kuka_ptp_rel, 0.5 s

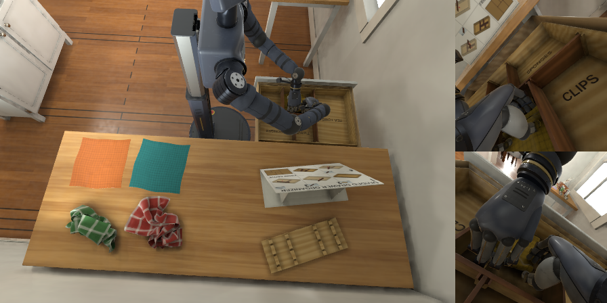R joints 58 14 -90 48 116 -49 -75, 542 -10 29, -9 5 -99, 1 100 5, 24, tips 15 27 125, 21 67 126, 4 67 126, -13 67 121, -27 69 109. L joints 27 17 -52 84 56 -61 -53, 449 -9 28, 8 1 -100, 1 100 1, 24, tips 15 -27 124, 21 -66 126, 4 -66 125, -13 -67 121, -27 -69 109. Torso joints 744. Base. Camera 73 -694 1202, 0 30 -95, 100 4 1

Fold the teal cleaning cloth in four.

R: PTP_REL {A1 0.64, A2 0.43, A3 -0.19, A4 1.52, A5 -0.51, A6 0.14, A7 1.52}
R: GRIP(24.0)
L: PTP_REL {A1 0.18, A2 0.66, A3 0.26, A4 1.38, A5 0.18, A6 -0.84, A7 0.68}
L: GRIP(24.7)
